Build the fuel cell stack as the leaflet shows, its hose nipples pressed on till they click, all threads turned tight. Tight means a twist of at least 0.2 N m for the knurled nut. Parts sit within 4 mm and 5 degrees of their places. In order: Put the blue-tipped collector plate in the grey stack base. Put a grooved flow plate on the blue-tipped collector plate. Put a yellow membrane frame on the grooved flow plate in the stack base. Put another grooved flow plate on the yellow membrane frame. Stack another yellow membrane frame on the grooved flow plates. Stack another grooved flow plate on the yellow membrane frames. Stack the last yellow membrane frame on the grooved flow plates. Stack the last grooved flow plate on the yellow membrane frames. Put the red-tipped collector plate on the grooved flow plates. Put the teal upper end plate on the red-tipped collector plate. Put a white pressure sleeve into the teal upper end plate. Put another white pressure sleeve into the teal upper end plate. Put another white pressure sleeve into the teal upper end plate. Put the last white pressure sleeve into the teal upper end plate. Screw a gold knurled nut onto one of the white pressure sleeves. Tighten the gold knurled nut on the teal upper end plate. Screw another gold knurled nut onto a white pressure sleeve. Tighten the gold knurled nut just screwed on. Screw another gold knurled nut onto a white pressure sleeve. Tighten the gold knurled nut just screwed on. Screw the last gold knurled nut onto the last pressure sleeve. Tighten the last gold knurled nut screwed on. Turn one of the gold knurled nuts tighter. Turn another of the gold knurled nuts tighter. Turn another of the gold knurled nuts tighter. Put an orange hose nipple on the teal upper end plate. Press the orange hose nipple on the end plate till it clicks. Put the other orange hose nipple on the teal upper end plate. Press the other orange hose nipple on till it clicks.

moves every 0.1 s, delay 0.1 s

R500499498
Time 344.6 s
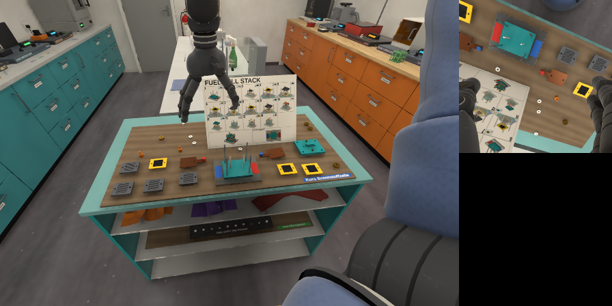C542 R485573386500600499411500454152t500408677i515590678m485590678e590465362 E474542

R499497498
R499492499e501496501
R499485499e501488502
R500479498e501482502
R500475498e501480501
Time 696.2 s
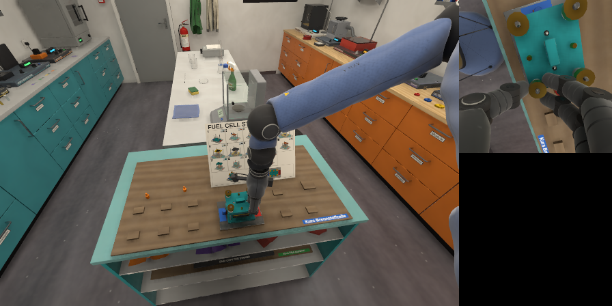C542 R523652349500600500518500598016t500480677i515518679m485517679e616514359 E496542

R498499499500536500500t500515495i500492496m500492496e503504500
R498499499500543500500t500520493i500488495m500487494
R499498499500547500500t500516494i500490496m500488495
R499498500500549500500e506506499
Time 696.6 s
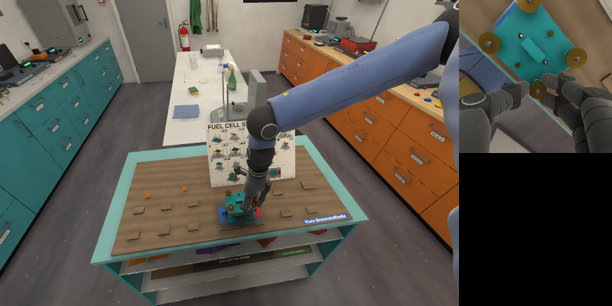C542 R523652349500600499567500575012t500482676i515517678m485517678e616515360 E496542

R499499500500549500500t500514495m500489496
R499498500501549500500t500516494i500489496m500488495e506504499
R499498500501549500500t500517493i500488496m500486495
R500499500500549500500t500519492i500487495m500486494e505505499
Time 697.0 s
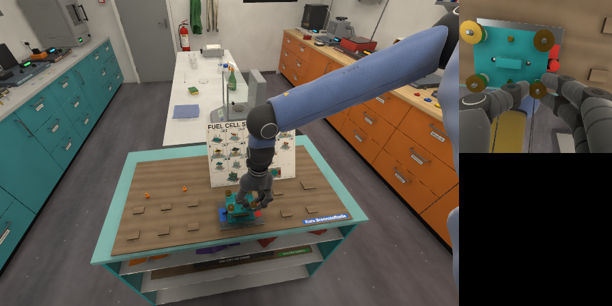C542 R522652350500600500599500513012t500482677i515517678m485516678e618517360 E496542

R500499500500548500500
R500498499500548500500i500488495
R500498499500549500500e505506499
R500499499500549500500
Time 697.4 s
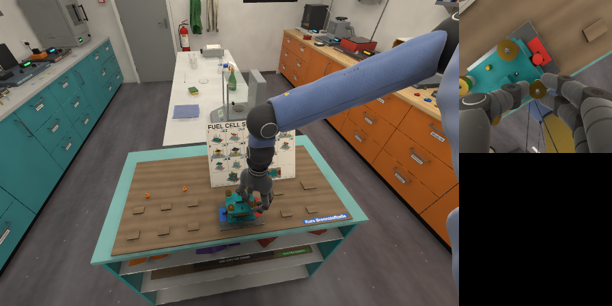C542 R523652350500600500584500445012t500482677i515516678m485516678e619520360 E496542

R500499499500549500500e505505499
R500498499500549500500
R501498499501549500500
R501499498501548500500e507506498
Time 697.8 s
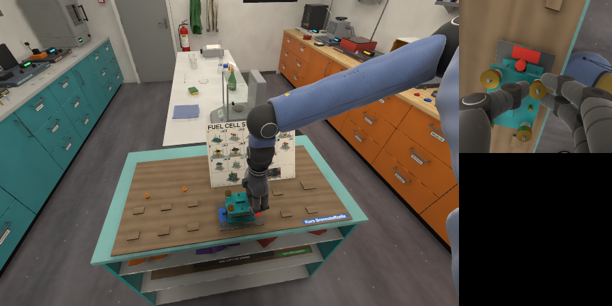C542 R523653351500600500527500404012t500482677i515516677m485516678e620522360 E496542

R500499498500548501500
R500498498500549501500e505506498
R500498498500549500500
R500499498500549500500e504504499
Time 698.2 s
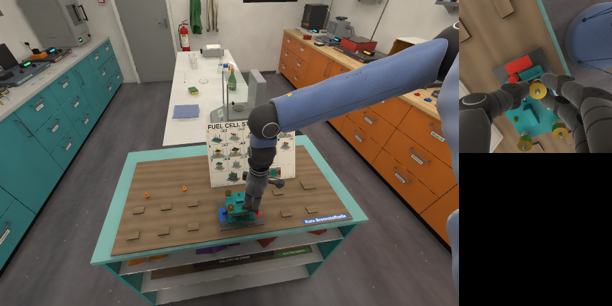C542 R523653351500600500458500409012t500482676i515516677m485517678e621524359 E496542

R500498498500549501500t500517493i500489496
R500498498500549501500t500515494i500490497m500488495e507505497
R499499498500549500500t500513495i500492497m500490496
R499498498500548500500
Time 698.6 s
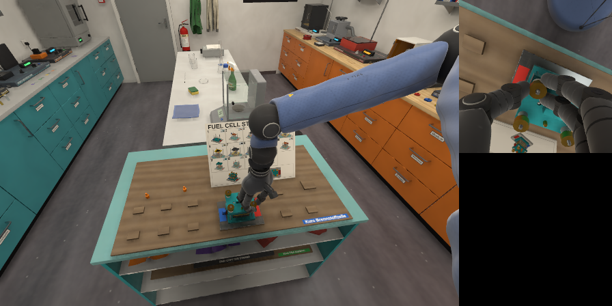C542 R524652350500600500409500459012t500482676i515517678m485517678e622525359 E496542

R499498498500548501500m500489496e504505498
R499499498500549501500i500491497
R499499498500549501500
R498499498500549500500t500515494i500489496m500487495e505505499
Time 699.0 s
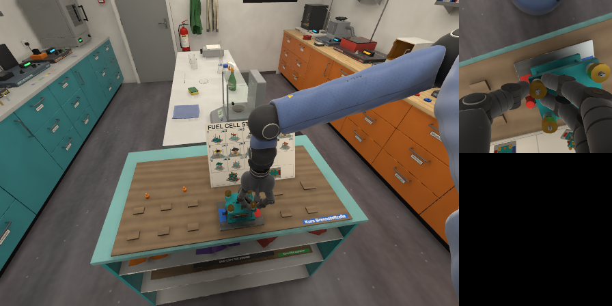C542 R524653350500600500404500527013t500482677i515517678m485517678e622527360 E496542

R498498498500549500500t500516493m500486494
R498498498500549500500e503504499
R498499499500542501500t500517492i500488495m500485494
R499499499500523500500t500517493
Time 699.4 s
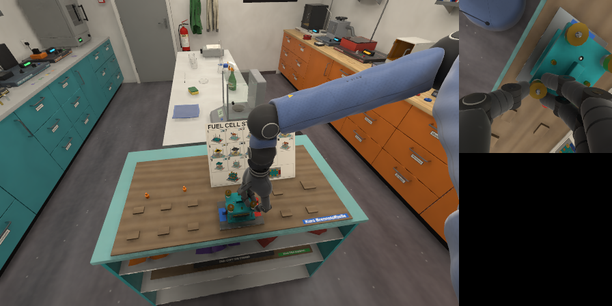C542 R523652349500600500444500583012t500482676i515517678m485517678e623529360 E496542

R499498499501508500500t500518492
hold
R499498499500500500500
hold
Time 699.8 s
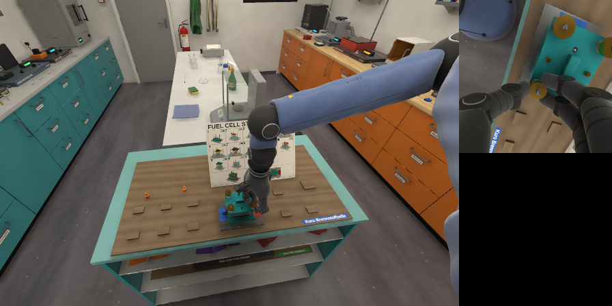C542 R523652349500600500455500590012t500482676i515517678m485517678e623530360 E496542

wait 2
Rt500515494i500489496m500487495
Rt500506498i500496499m500494498
Rt500499500i500501500m500501500
Rt500498500i500502500m500502500
Rt500497500i500503500m500503500
Rt500497500i500504500m500503500
Rm500503500
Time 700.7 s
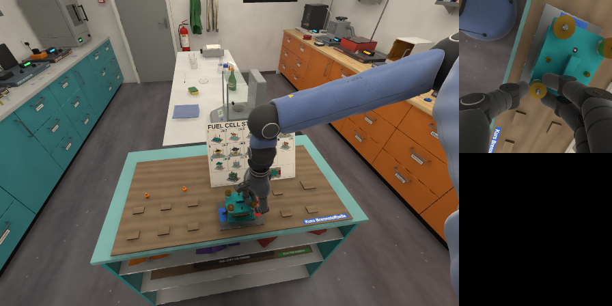C542 R523652349500600500455500589017t500479677i515519678m485519678e623530360 E496542

hold
Rt500499500
R499498499500495500500
R499496499500487500500
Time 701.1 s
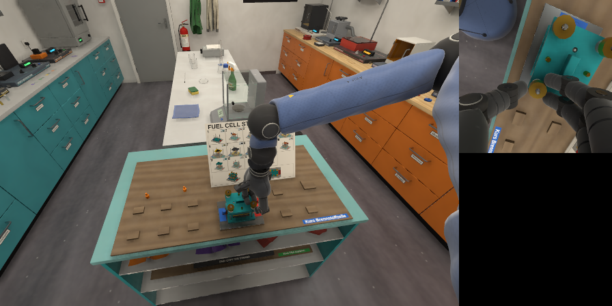C542 R523652349500600500455500589022t500477677i515522678m485522678e623529360 E496542

R499494500500473500500e503494497
R499494500501460499500e503490498
R499494500501453499500t500499500e503492498
R499496499500451499500e504495498
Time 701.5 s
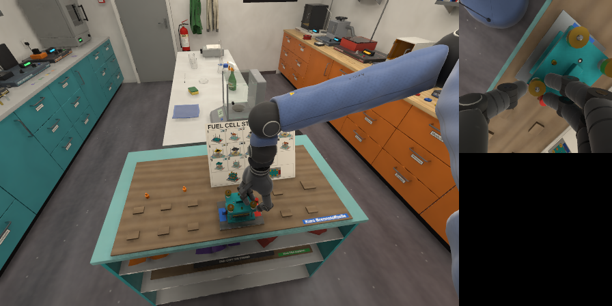C542 R523650350500600500426500567023t500477677i515522678m485522678e623527359 E496542

R499497499500451499500e504496498
R499498500500451499500
R499498500500451499500
R499499500500451499500e502497499
